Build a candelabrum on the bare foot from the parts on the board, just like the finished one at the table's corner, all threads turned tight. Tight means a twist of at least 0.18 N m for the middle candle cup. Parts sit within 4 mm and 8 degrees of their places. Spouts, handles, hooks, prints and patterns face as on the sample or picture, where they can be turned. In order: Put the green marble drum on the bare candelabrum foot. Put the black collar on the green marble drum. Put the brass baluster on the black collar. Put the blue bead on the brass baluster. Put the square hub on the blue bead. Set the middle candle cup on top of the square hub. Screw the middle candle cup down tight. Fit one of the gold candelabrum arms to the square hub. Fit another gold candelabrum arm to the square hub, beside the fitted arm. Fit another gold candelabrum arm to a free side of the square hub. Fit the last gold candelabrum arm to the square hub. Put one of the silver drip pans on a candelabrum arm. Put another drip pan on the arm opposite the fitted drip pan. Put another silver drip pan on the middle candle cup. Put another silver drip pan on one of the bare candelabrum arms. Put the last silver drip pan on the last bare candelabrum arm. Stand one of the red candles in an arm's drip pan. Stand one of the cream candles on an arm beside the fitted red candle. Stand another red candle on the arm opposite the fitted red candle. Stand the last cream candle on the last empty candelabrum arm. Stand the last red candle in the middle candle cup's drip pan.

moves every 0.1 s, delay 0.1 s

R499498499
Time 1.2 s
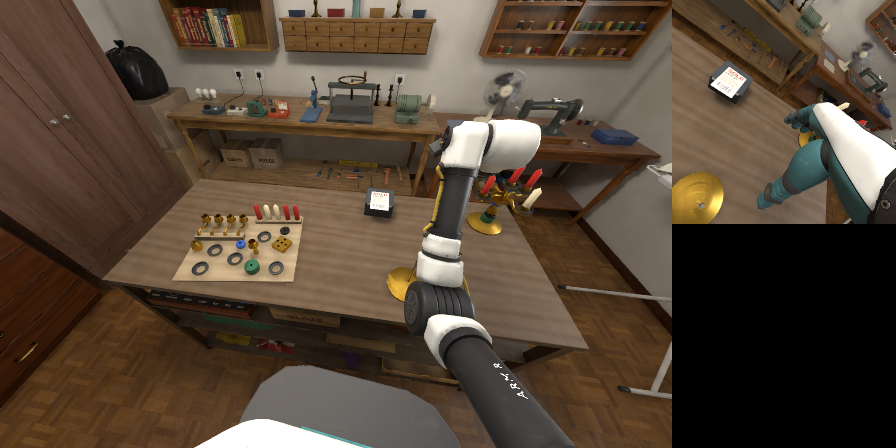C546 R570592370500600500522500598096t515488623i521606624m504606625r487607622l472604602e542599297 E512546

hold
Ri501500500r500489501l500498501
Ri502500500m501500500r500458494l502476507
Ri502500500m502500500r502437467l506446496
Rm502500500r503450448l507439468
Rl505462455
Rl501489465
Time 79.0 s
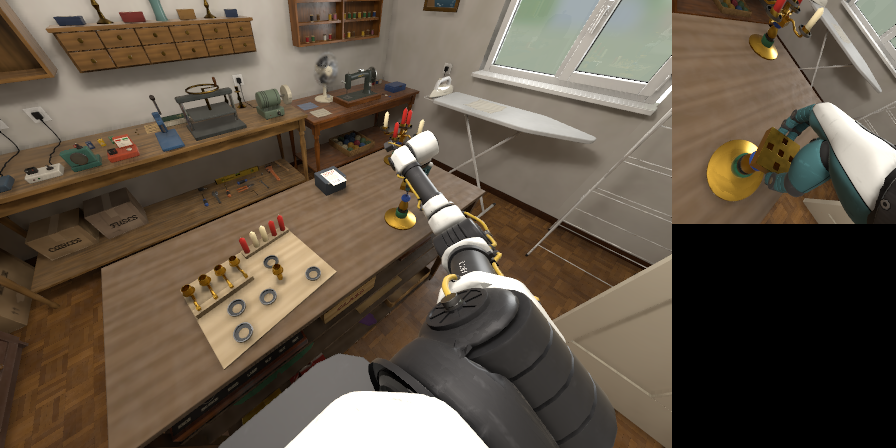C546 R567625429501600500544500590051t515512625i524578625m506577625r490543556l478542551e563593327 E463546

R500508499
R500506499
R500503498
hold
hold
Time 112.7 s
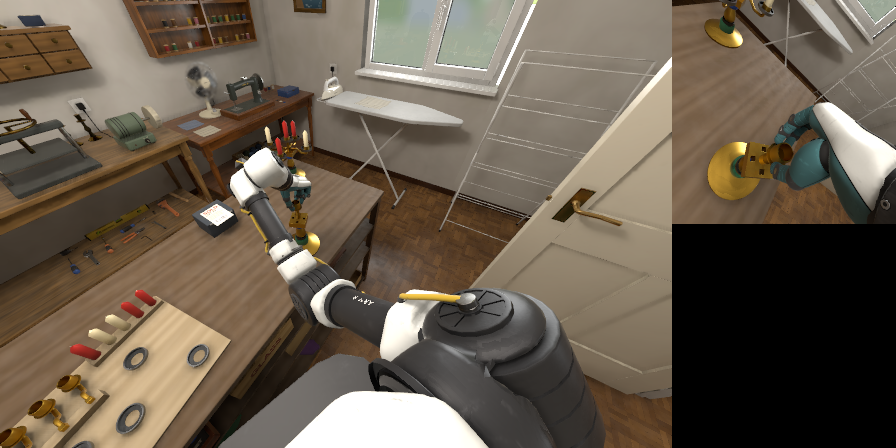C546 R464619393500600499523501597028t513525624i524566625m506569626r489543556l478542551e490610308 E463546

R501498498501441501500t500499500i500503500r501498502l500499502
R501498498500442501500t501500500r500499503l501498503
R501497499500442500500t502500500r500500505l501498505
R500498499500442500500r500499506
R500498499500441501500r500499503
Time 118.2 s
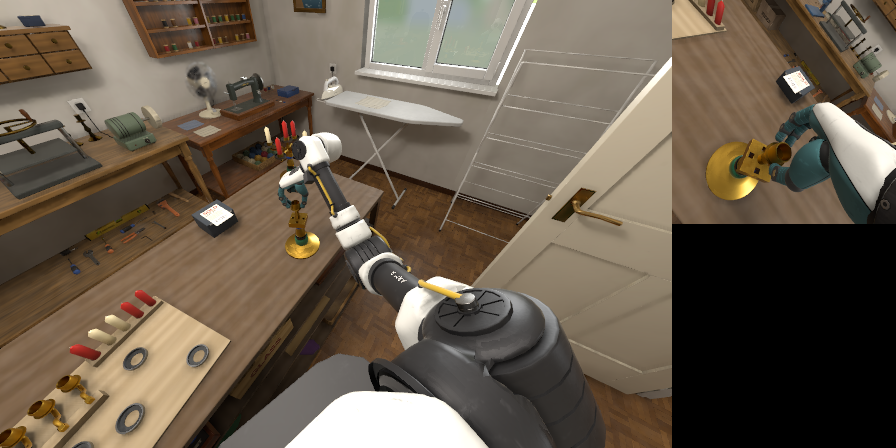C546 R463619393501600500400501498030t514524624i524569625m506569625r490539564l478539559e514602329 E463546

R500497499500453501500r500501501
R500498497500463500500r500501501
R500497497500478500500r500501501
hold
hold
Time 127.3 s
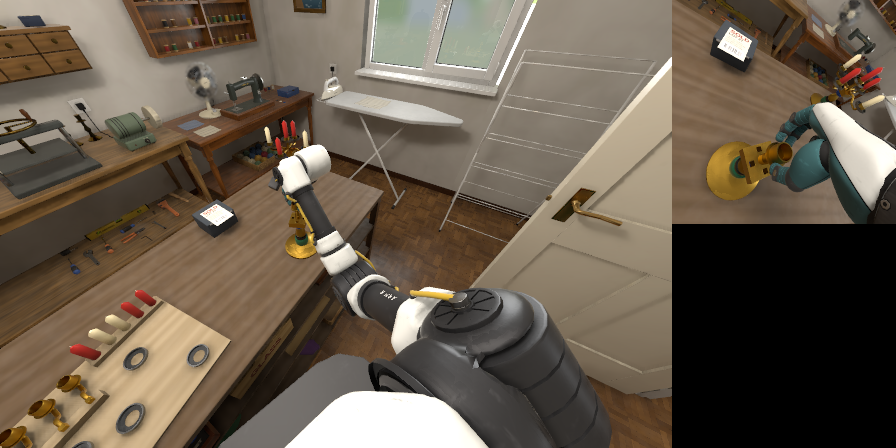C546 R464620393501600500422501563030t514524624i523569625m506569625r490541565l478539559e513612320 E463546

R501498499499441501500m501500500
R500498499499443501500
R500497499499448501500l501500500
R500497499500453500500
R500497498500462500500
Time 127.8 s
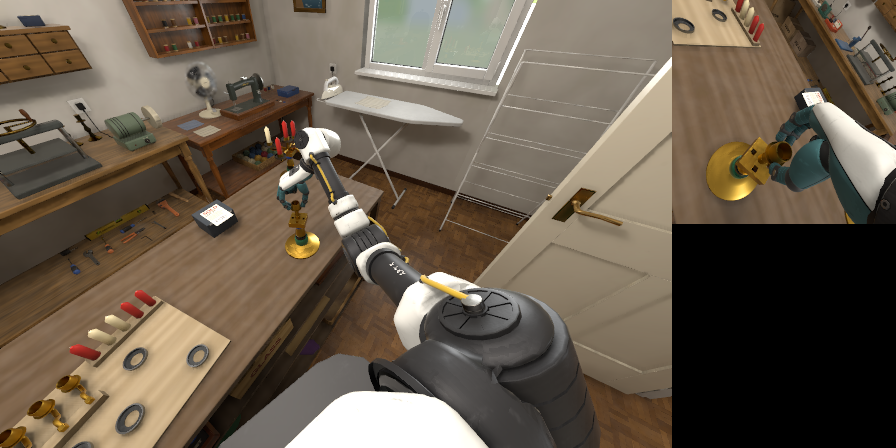C546 R464620393500600500404500473030t515524624i523569625m507569625r490541566l479539559e510594333 E463546

R500497497500478500500
hold
hold
hold
R500499499
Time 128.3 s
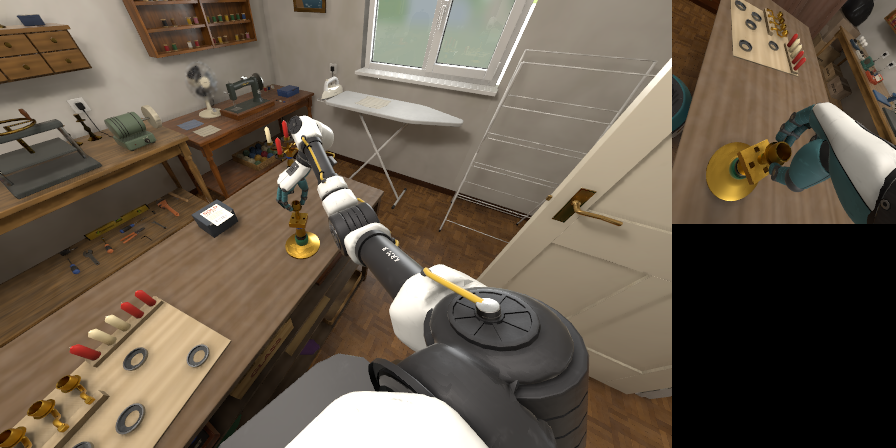C546 R464619393500600500415500448030t515524624i523569625m507569625r490541566l479539559e506588336 E463546

hold
R499500498t500504500i500496500m500495500
R499503498
R500505498500506500500i500496500m500495500
R501504498500522500500i500499500m500499500
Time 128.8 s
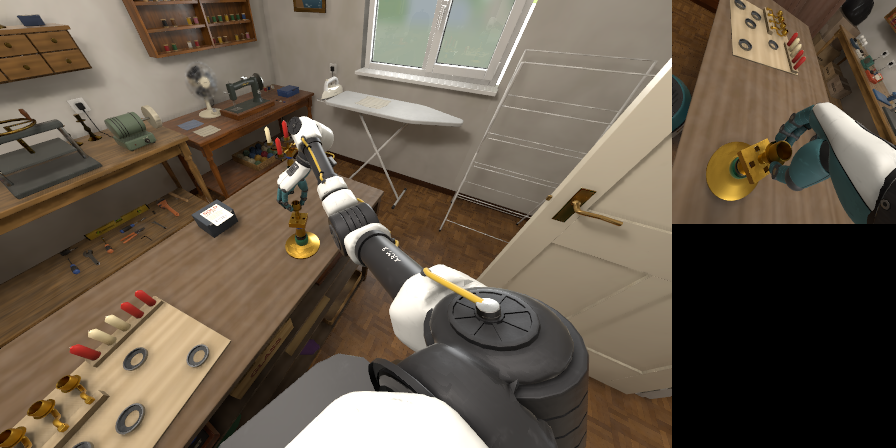C546 R463620393500600500414500449025t515526624i523566625m507566625r490541566l479539559e507589335 E463546

R501504498500537500500t501508498i500498499m499497499r500500499l500500499
R501504498500548500500r500500498
R501504498500554500500i500498500
R500504498499558500500t502507499i500497500m500496499l500500499
R499504497499559500500
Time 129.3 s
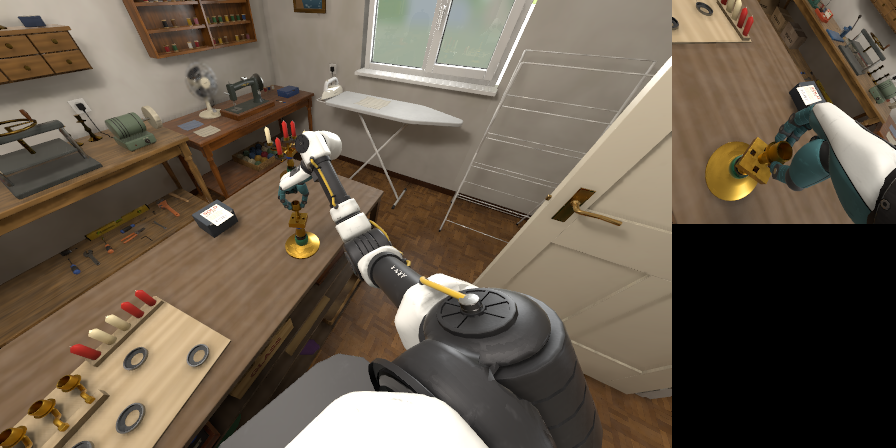C546 R463620394500600501401500517024t514527624i524566625m506566625r490540564l479539558e516607325 E463546

R499504498499559500500
R499504498500559499500
R499504497500559499500
R499504497499559499500
R499504498499559500500
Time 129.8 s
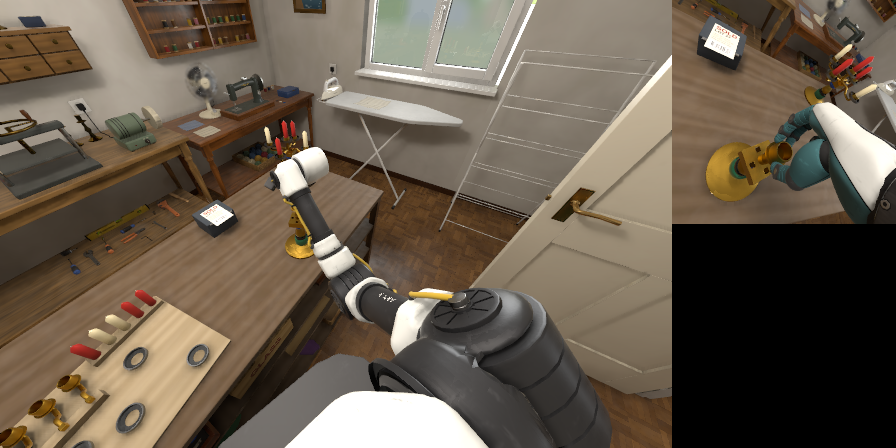C546 R464620394499600500461499592024t513527624i524565625m506566625r490540564l479539558e500615311 E463546

R498504498499559499500t504508499r500500499
R498504498500559499500
R498504498500559499500
R498504498500558499500
R497504499499559500500
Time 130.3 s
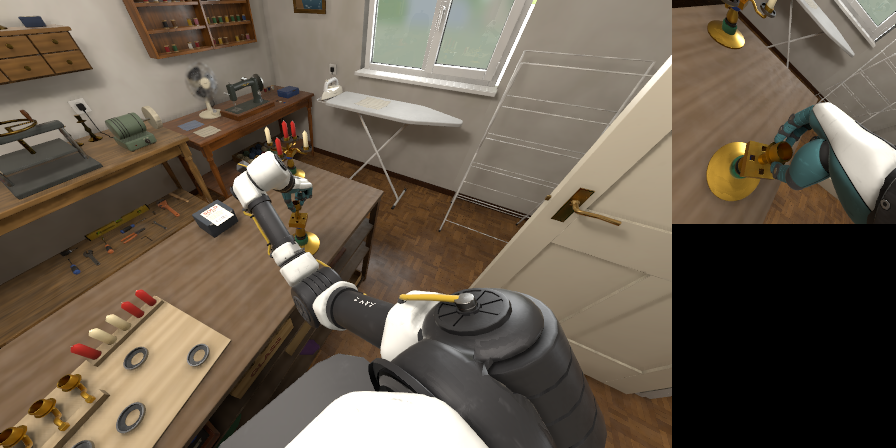C546 R464620394499600500557500582024t513527624i524565625m506566625r491540563l479539557e484605311 E463546

R498504499499544500500
R498504499500522499500t505507498i499497499
hold
hold
R499503499499500501500
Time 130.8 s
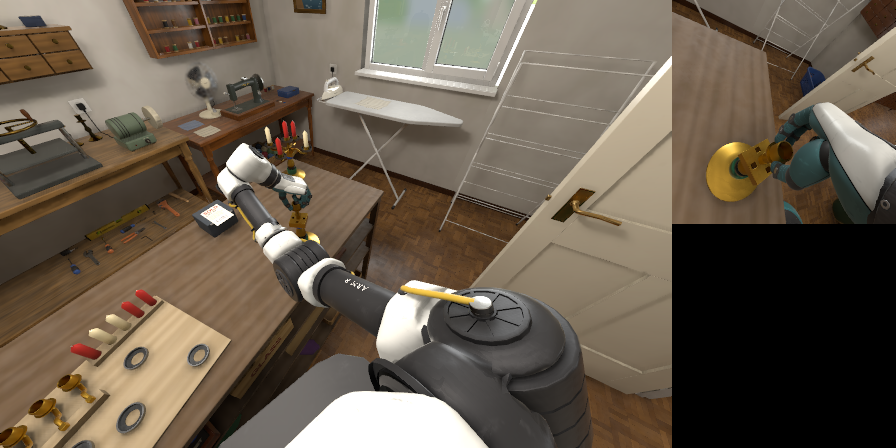C546 R464620394501600501589499546024t514528624i524565625m506566625r491540563l479539557e480596316 E463546

hold
hold
R498500500500479500500t502504499i499498499m500497499
R498497499500457500500t501501500i500499500m500499500
R498497499500444501500t500498500i500502500m500502500
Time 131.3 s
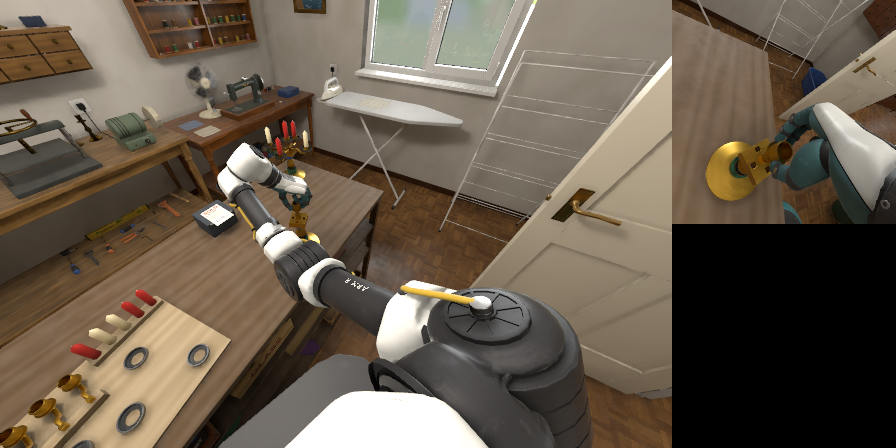C546 R464620393500600500580500560024t515527624i523566625m506566625r491540563l479539557e483602312 E463546

R499497499500442501500
R500498499500441500500
R501498498501442500500
R500498498501442500500i500501500m500501500
R500498498501442501500r500500501
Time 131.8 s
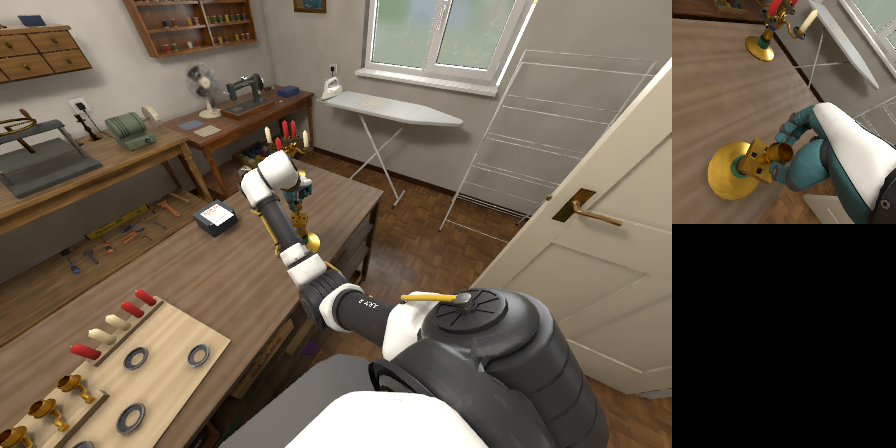C546 R464620393500600499493501600028t515525624i523567625m506568625r491540563l479539557e497614309 E463546

R500497499500441501500
R501498499500442500500
R501498499500441500500
R500498499500441501500
R500497499499441501500
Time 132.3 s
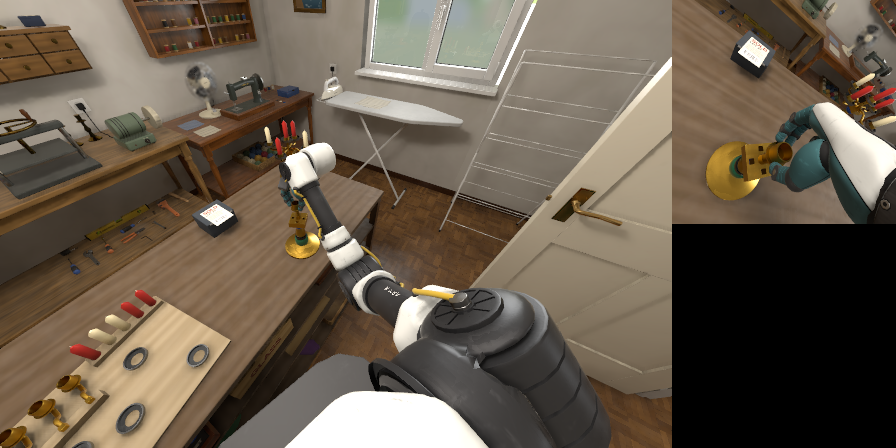C546 R464620393501600501412500548029t515525624i523568625m506569625r491540564l479539558e515609323 E463546

R500497499499442500500
R500497499499447500500
R500498498500453501500l500500501
R500498498500460501500r500500501
R500498498500476500500i500501500l500500501
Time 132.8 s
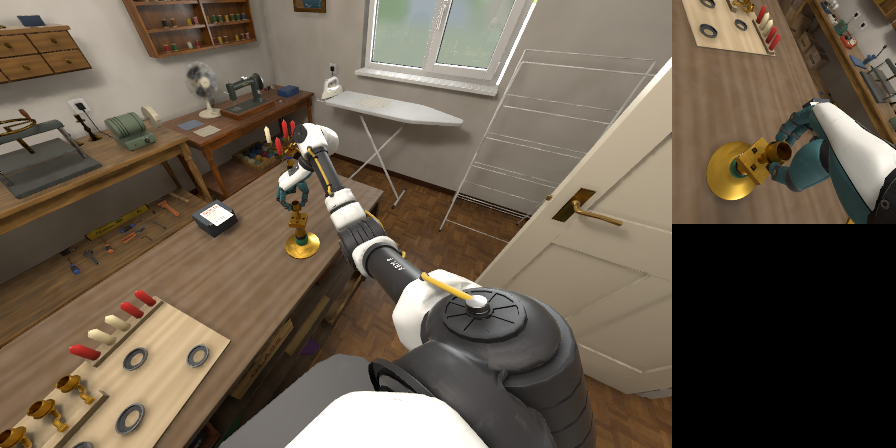C546 R464620393500600500408500460029t515525624i523568625m506569625r491540564l479539558e508591334 E463546

R500497498r500500501l500500501
Rt500499501
hold
Rr500500501
hold
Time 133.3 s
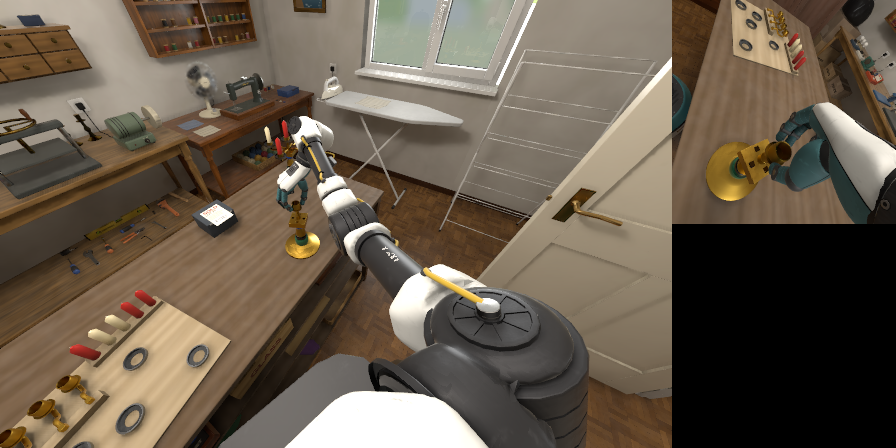C546 R464620393500600500415500448030t515524625i523569625m506569625r491540565l478539559e506588336 E463546

R500499498t500506500i500496501m501495500
R500503498
R500505498500505500500t500506500i500495500m500495500
R500505498500521500500t501509498i500496499m500496499
R501505498500536500500r499500499l501500499
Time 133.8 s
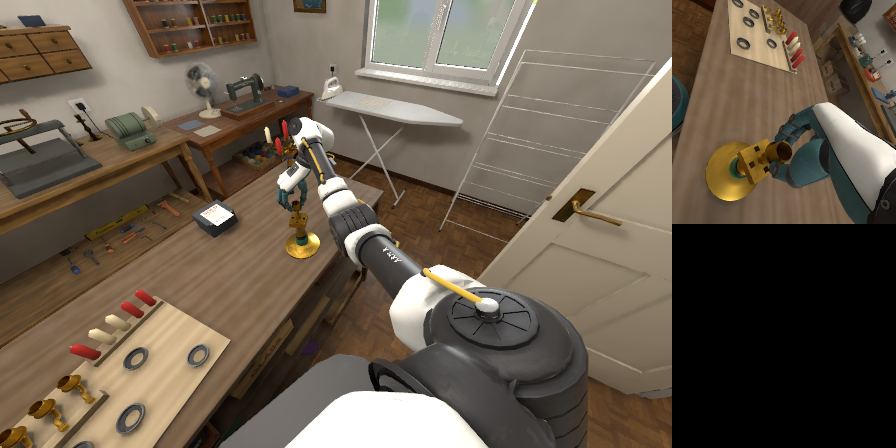C546 R464620394500600500410500457025t514526625i524566626m507566626r491540566l478539559e508591335 E463546

R501505498500547500500t502511497i499496499m500496498r499500498
R501505498499553500500l500500498
R500505498499557500500m499495498r500500498
R499505497499559500500
R499504497500555500500
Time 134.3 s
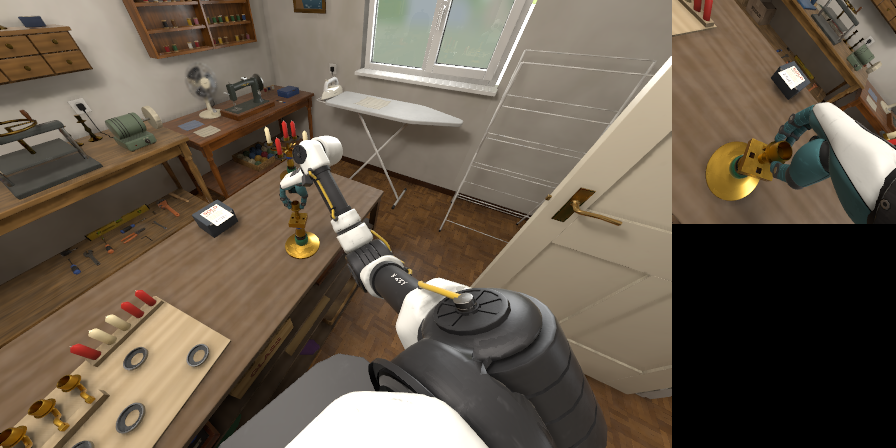C546 R464620394500600500410500543024t514527624i524566626m506566625r490540563l478539557e515610323 E463546

R499504498500547500500
R499504498500541499500
R499504498499539499500
R499504498499539499500t504510498
R499504498499539500500
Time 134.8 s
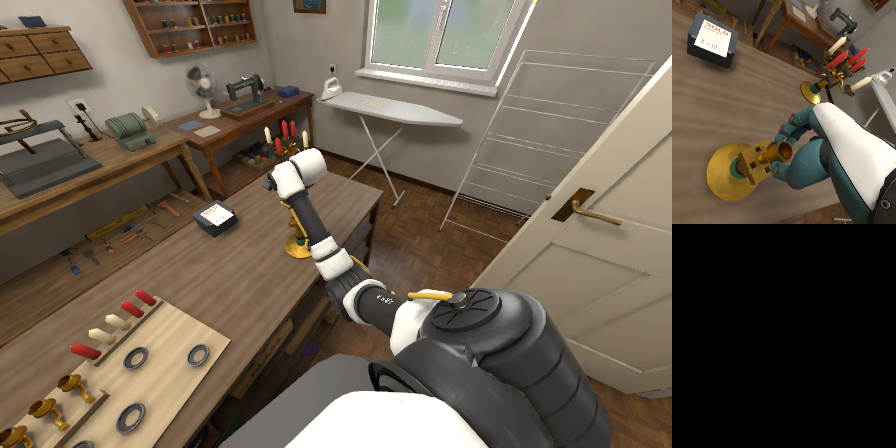C546 R464620394499600500462500592024t513527624i524566626m506566625r490540563l478539557e503615312 E463546

R498504498500539499500
R498504498500538499500
R498504498500538499500
R498504499499538500500
R498504499499538500500
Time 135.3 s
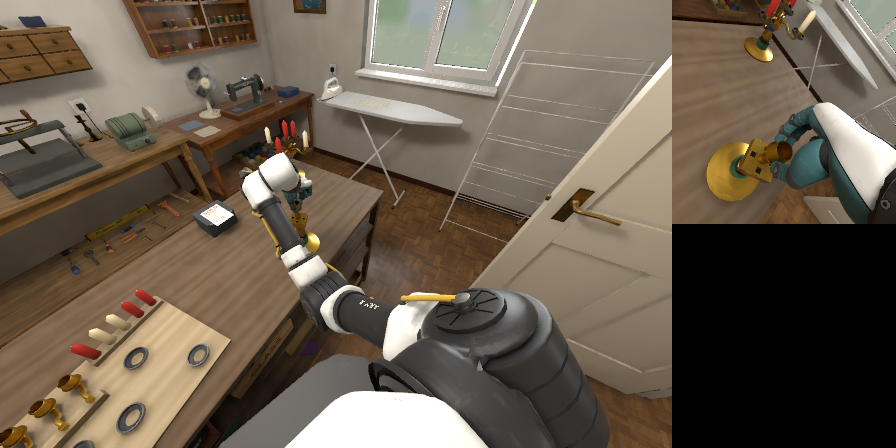C546 R464621394500600500526500597024t514527624i523566626m506566625r490540563l478539557e490611308 E463546

R498504499499539500500
R498504499500539499500
R498504499500539499500
R498504499500536500500
R498504499499531500500
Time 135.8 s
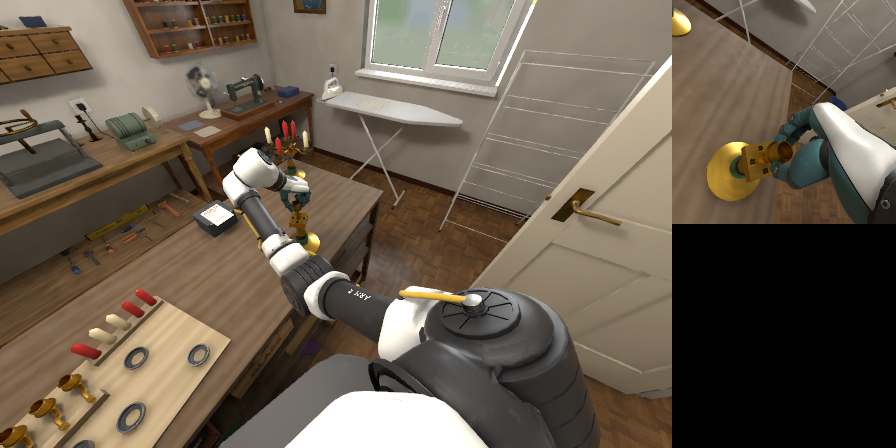C546 R464621394500600501579500561024t513527624i523566626m506566625r490540563l478539557e482600313 E463546

R498504499499521500500
Rt505510498
R499504499
hold
Rt505510498
